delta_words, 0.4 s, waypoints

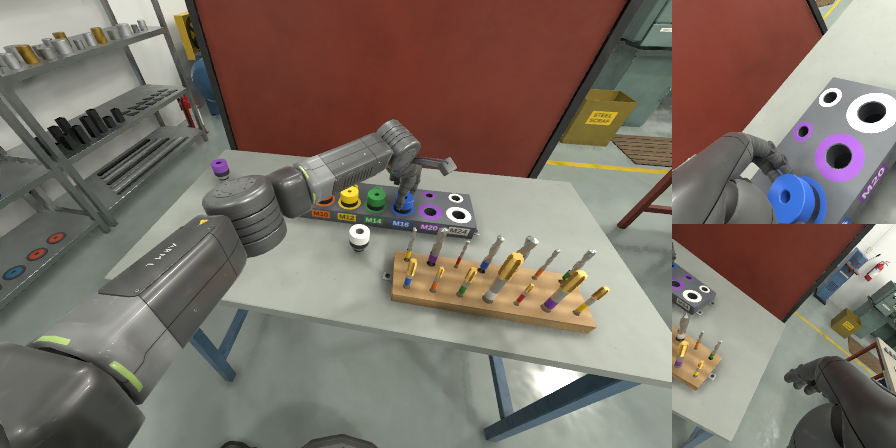R 565 180 103, 0 100 0, 24 0 97, 96, tips 15 -12 123, 21 106 124, 4 106 125, -13 107 122, -28 104 102. L 172 458 559, -1 100 -1, -50 -1 -86, 46, tips 15 -15 125, 24 -76 125, 6 -76 126, -10 -43 56, -22 -41 51. Base. Head 14 42. Camera 534, -1 70 71, 100 1 0

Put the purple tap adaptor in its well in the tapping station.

R right 0 L right 1 up 51 open 10t500503500i500494500m500494500r500502508l501502505 B500500500
